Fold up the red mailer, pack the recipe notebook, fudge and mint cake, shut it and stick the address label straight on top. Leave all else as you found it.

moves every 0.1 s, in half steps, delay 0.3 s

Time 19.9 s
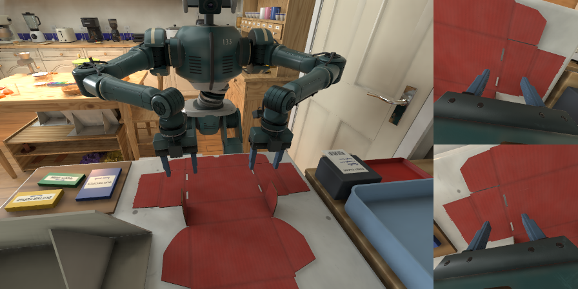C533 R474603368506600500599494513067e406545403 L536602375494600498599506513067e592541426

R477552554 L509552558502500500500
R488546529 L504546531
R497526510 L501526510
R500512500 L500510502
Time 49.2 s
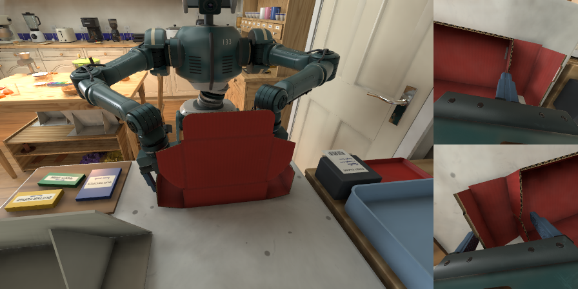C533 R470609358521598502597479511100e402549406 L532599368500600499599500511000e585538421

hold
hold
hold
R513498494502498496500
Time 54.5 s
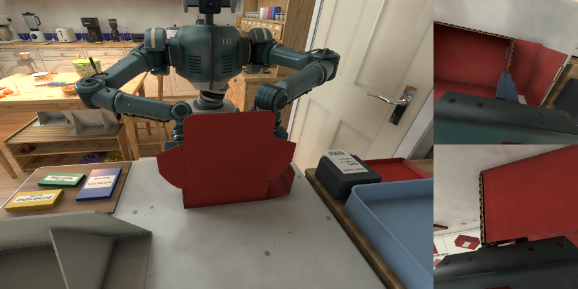C533 R479607355508570430599503514027e401557408 L532599367500600498599500511000e585538421

R497512496502500500490
R493510495502502502490
R491506495499504504491
R491506493499504506491
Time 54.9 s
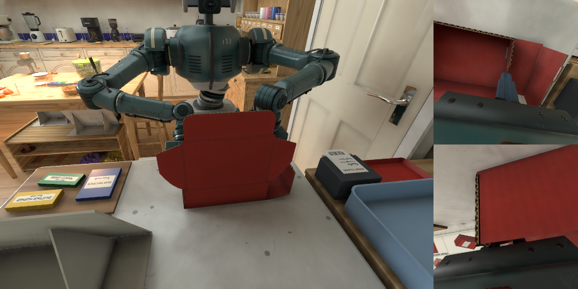C533 R479607355508570429599503513020e402557408 L532599367500600498599500511000e585538421

R493508493501504506492
R493508493501504506492
R493508493501504506493
R495510493501504508493
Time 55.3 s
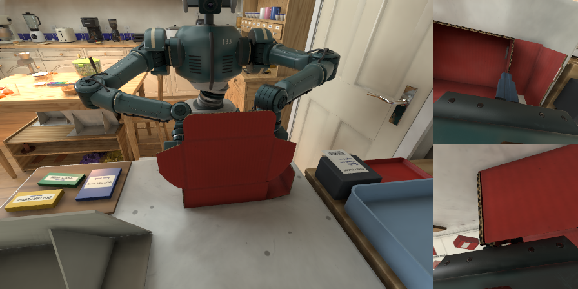C533 R479607355510570430599501515015e400557408 L532599367500600498599500511000e585538421

R495510493501504508493
R495510493501504506493
hold
R497508494499504508494
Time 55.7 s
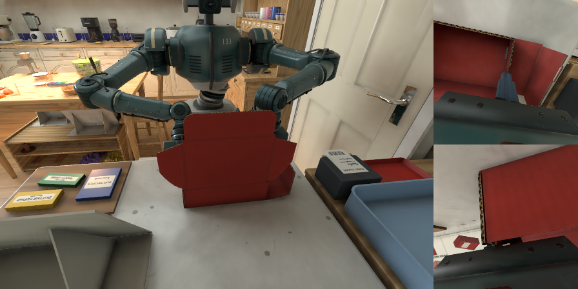C533 R479607355510570430599501515013e400557408 L532599367500600498599500511000e585538421

R497508494499504508495
R499508494501504506495
R499508494501504506495
R499508494
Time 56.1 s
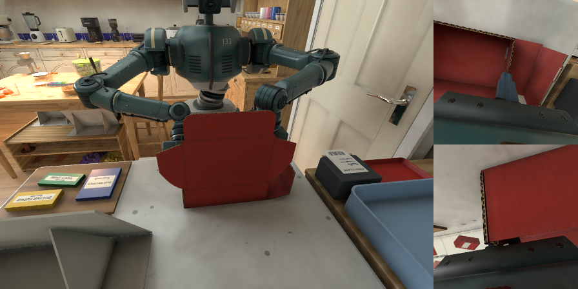C533 R478607355510570430599501515009e400557409 L532599367500600498599500511000e585538421

hold
hold
R499518494501504504506 L504522501
R499528494 L504506501
R499536494 L502502500
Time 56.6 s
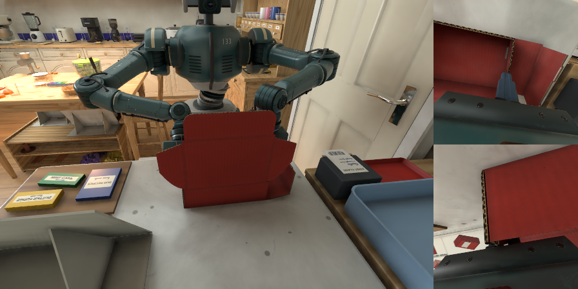C533 R478607355510570430599502515009e400557408 L532599367500600498599500511000e585538421

R499542496499504504506
R497544496
R497546496499506506514 L500500498502500500514
R499544496497506506506 L504476497502498500511
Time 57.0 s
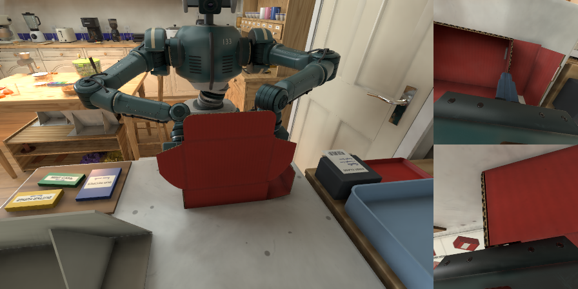C533 R478608355510571430599501515010e400557409 L533599368500600500599500512000e585538421

R501538496496504503507 L509452495500498502524
R504524497 L509452493499498504500
R504504497496504501510 L507466491499498506524
R504478499504504499500 L507476489499500506500
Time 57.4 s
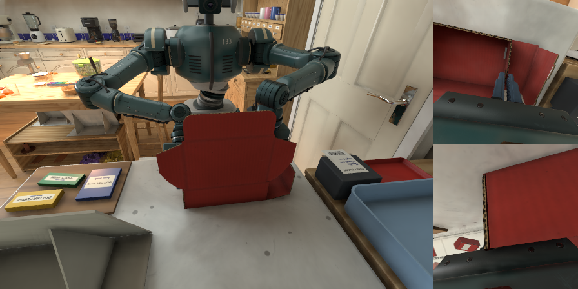C533 R478608355508572431599502515019e401557408 L533595368500600500599500512011e585537421

R499450504514502498504 L509480491499500506519
R501442510524502499500 L509482495499500508500
R504456515530502502505 L510488497499500508517
R508468513532500504500 L515494496499500508500
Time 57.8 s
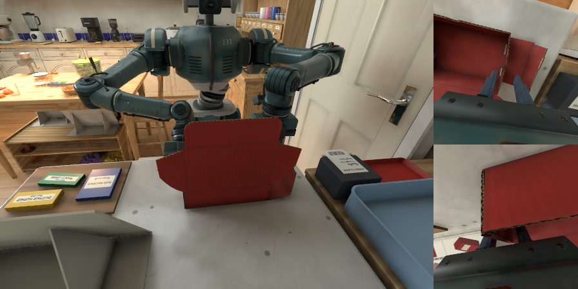C533 R479605355508576435599501514037e401556408 L535588366496600499599504513041e587533423

R512472514534500504507 L519496496499500508516
R518478514536500505500 L518496498499500508500
R527484513534500504511 L518500500499500508516
R533492512534500504500 L516510500499500510500
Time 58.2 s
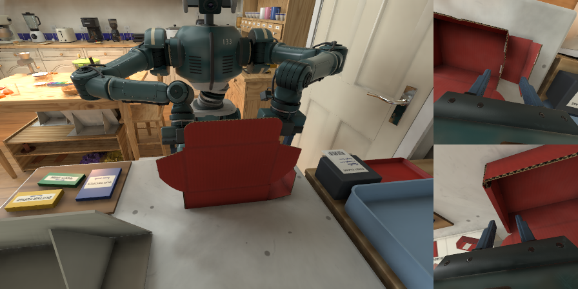C533 R480595358505590457599500513050e405547404 L538584365489599498599511513071e591533425

R539500511534500504513 L512520500499500510516
R541508511534500504500 L502544500501500508500
R539520511532500504505 L494568499501500506505
R527550508524500503500 L492580499499500504500
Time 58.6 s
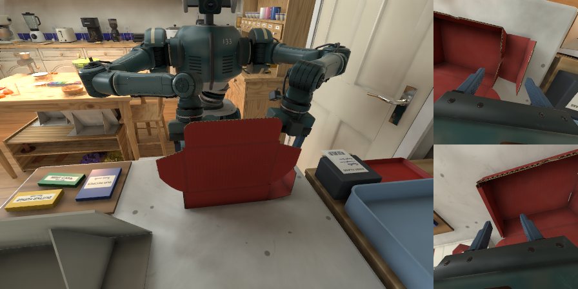C533 R486593361503598478599500513065e412545401 L542585365483599497598517513091e594534427

R515580506514500502500 L494580499
R506590503 L496566499
R502584500 L496546501
R500566500 L498524500
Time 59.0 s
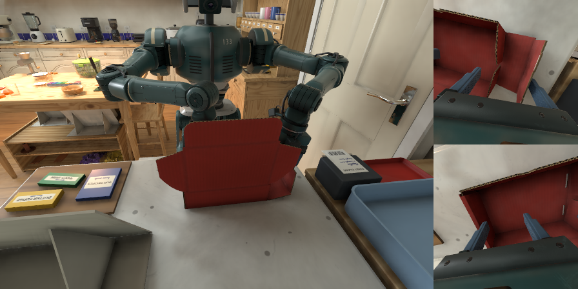C533 R493600363500600499599500513074e425547399 L541600365479598498597521512101e595541428

R500548500 L498510500500498500504
R498540500
L501504496
L501504496500502500497
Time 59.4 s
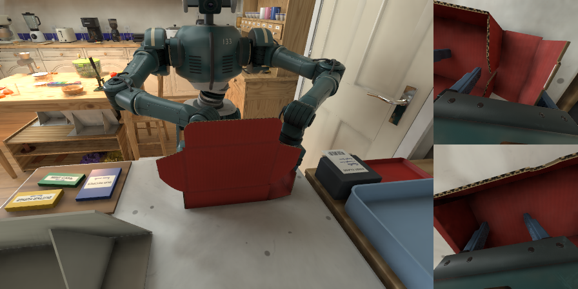C533 R493614363500600499599500513074e428554400 L540608365480598497597521513104e594546428

hold
hold
hold
hold
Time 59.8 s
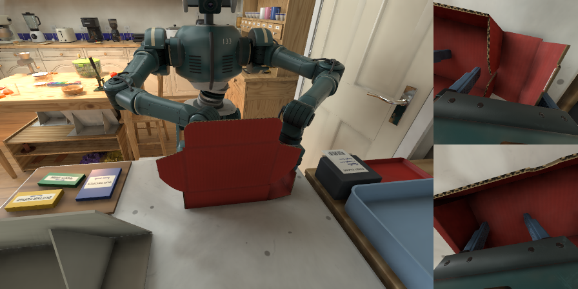C533 R493614363500600499599500513074e428554400 L540608366480598497597521512102e594546428

hold
hold
L503504494
hold
L501504494
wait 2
L489496491501498504503
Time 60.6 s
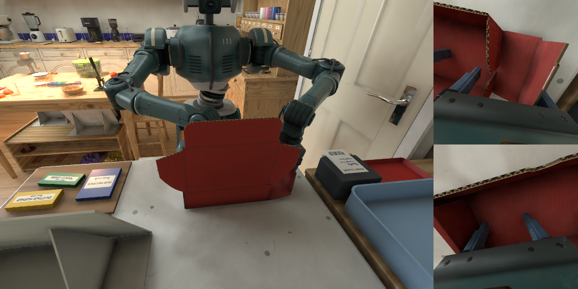C533 R493614363500600499599500513074e428554400 L540608365480598497597521512102e594546428

L477486487499496508500
L475472487490494513500
L479462487480494518495
L477458487473492523500e540488531
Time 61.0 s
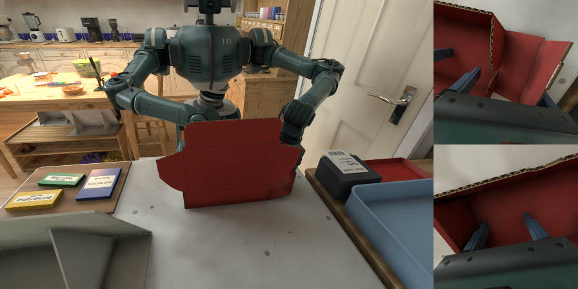C533 R493614363500600499599500513074e428554400 L538607365478597497596523513105e594546427

L477460487471490524500e540492533
L477466487471490522500e534504533
L482470486473488523497
L482478484473486523500
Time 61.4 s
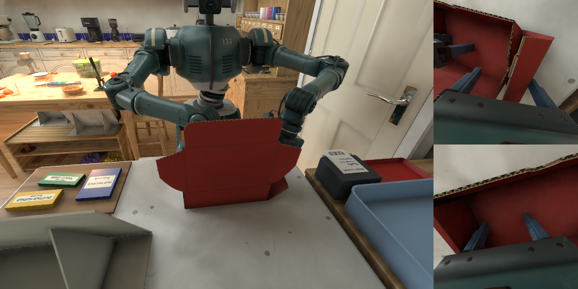C533 R493614363500600499599500513074e428555400 L534597363464591477591539514101e601544433

L482484484473486523494
L478494485475484519500
L475502487476484513485
L485510490479484507500
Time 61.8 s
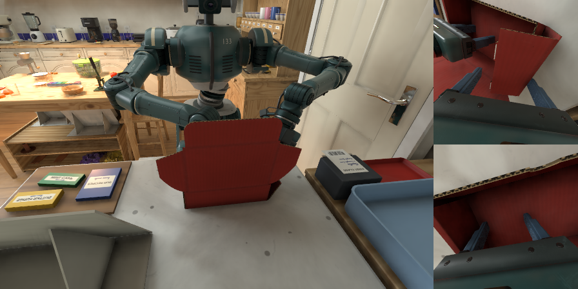C533 R493614363500600499599500513074e428554400 L530591361455579458583554512094e605546438

L501512494482486502480
L501514494486490496500
R500540500 L499516494491492493482
L501518494494494485500
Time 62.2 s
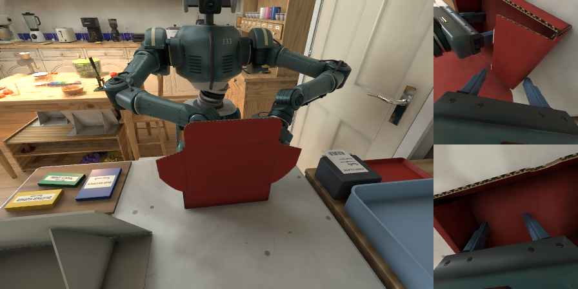C533 R493614363500600499599500513074e428554400 L528591360456567440578562512074e608550442

L497518494495498477491
L495520493498498469500
L495520493498498466496
L495522493498498466500
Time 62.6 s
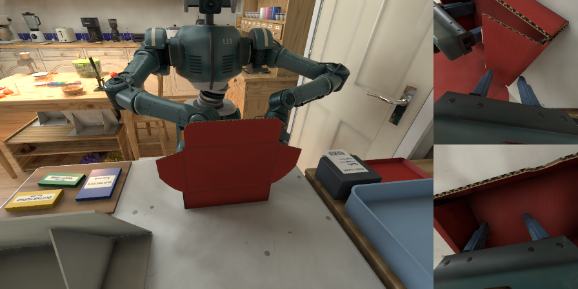C533 R493614363500600499599500513074e428554400 L530593360469566432584552513049e607552442

L495524493499498464497
L497524494499500464500
L499526496499500464493
L502534496503500464500
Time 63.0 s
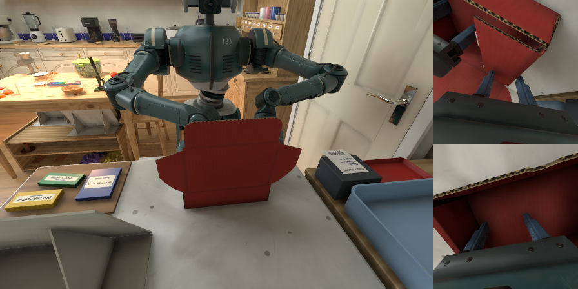C533 R493614363500600499599500513074e428554400 L530595360487570429594532514044e603552436

L502540496508502467494
L504550497509502477500
L503548494506502487492
L504540497505500495495
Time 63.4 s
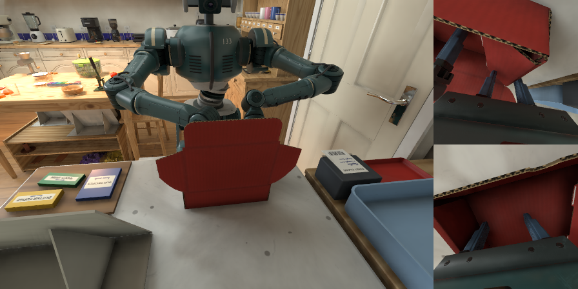C533 R493614363500600499599500513074e428554400 L530598360509569428599503515035e594551428

L500538498504500499487
L506526497
L510516499504500499479
L510512499
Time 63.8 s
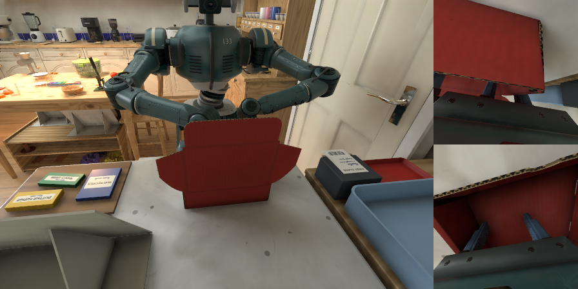C533 R493614363500600499599500513074e428554400 L531604360512570429599497514031e592552428

L512510500505498495500
hold
hold
hold
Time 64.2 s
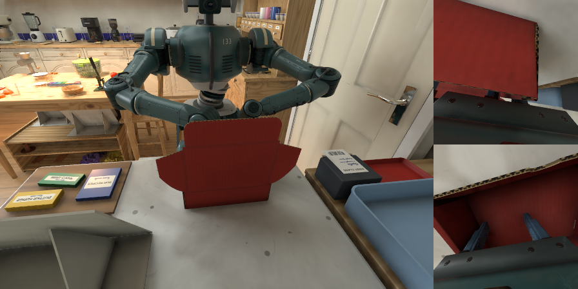C533 R493614363500600499599500513074e428554400 L532605360510569429599500514019e594553429

L508510499505498493491
L508510499505498493492
L506512499505498493492
L506512499505498493492
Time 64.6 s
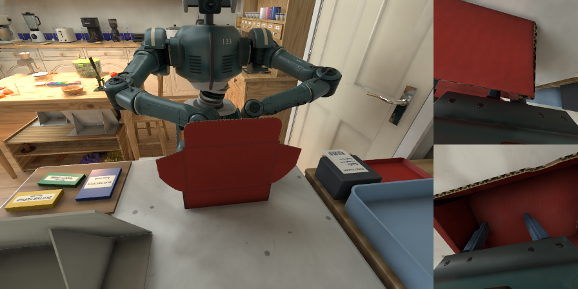C533 R493614363500600499599500513074e428554400 L533605360510569429599500514015e595553429

L506512499505498493492
hold
hold
hold
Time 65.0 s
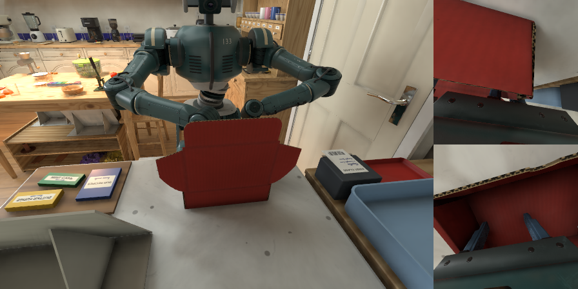C533 R493614363500600499599500513074e428554400 L533605360510569429599500514014e595553429

hold
hold
L504512499505498493514
hold
hold
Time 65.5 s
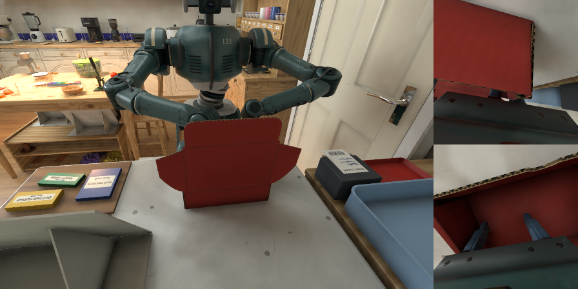C533 R493614363500600499599500513074e428554400 L533605360510569429599500514014e595553429

hold
L499510496
L491514495
L491514495502498498488
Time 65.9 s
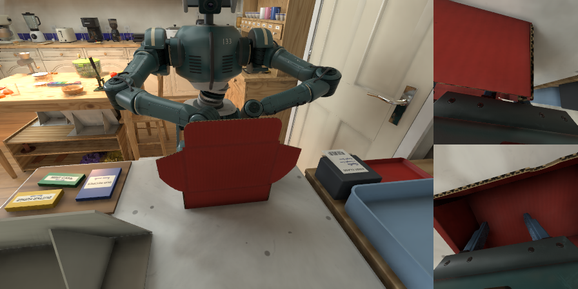C533 R493614363500600499599500513074e428554400 L533605360511570430599498514028e594553429

L502514496
L511510495500500498481
L507508495
L505506495501500496493
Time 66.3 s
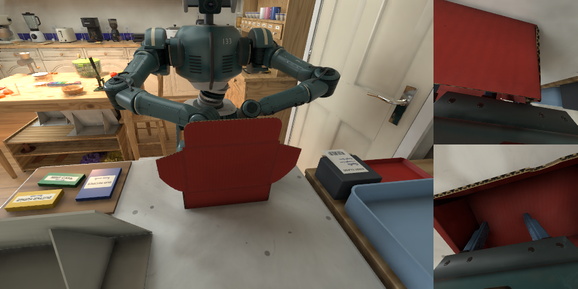C533 R493614363500600499599500513074e428554400 L533605360512571430599497515018e593553428

L503506494501498494494
L503506494501498494494
L501506494501498494495
L501506494501498494495
